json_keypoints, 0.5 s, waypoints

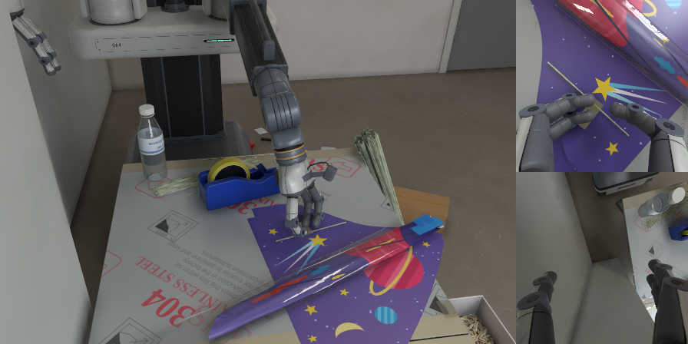R 611 -281 323, 0 0 -100, 19 98 0, 126, tips 0 -75 146, 12 74 147, -12 74 147. L 783 246 14, 32 19 -93, 80 -58 16, 19, tips 0 18 130, 12 -17 131, -12 -17 131. Camera 1495 49 626, -83 11 -54, 14 99 0
{"right": {"points": [611.5, -281.2, 443.5, 597.3, -352.4, 323.2, 625.2, -208.9, 323.8], "thumb": [0.0, -74.9, 145.6], "index": [11.5, 73.6, 146.7], "middle": [-11.5, 73.6, 146.7]}, "left": {"points": [745.0, 223.7, 125.3, 798.8, 235.3, 16.9, 767.9, 257.5, 10.8], "thumb": [0.0, 18.5, 129.8], "index": [11.5, -16.8, 130.7], "middle": [-11.5, -17.4, 131.2]}}

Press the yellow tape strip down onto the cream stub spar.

{"right": {"points": [611.3, -281.1, 443.6, 597.1, -352.3, 323.3, 625.1, -208.9, 323.9]}, "left": {"points": [745.0, 224.8, 114.8, 798.7, 237.5, 6.5, 767.6, 259.2, 0.4], "thumb": [0.0, 18.2, 129.3], "index": [11.5, -17.2, 130.2], "middle": [-11.5, -17.2, 131.0]}}
